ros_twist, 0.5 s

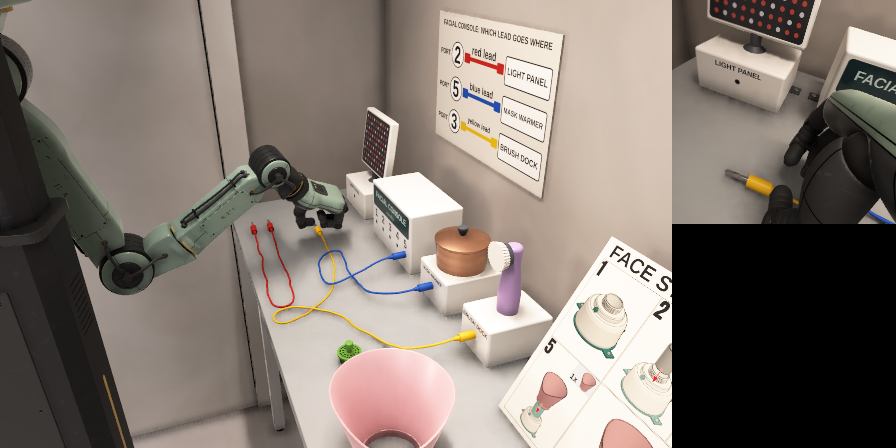R 331 -520 36, 37 8 -93, 21 -98 0, 13, tips 22 34 128, 23 79 130, 8 53 89, -13 48 79. Base. Camera -861 -481 639, 89 -6 -45, -9 -100 -5

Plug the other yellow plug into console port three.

twist: {linear: {x: 0.034, y: 0.008, z: -0.064}, angular: {x: 0.00, y: 0.00, z: -0.02}}
gripper: {position: 0.013}
thumb: {thumb_x: 0.000, thumb_y: 0.000, thumb_z: 0.000}
index: {index_x: 0.000, index_y: 0.000, index_z: 0.000}
middle: {middle_x: 0.000, middle_y: 0.000, middle_z: 0.000}
ring: {ring_x: 0.000, ring_y: 0.000, ring_z: 0.000}
cmd_vel: {linear: {x: 0.000, y: 0.000}, angular: {z: 0.000}}
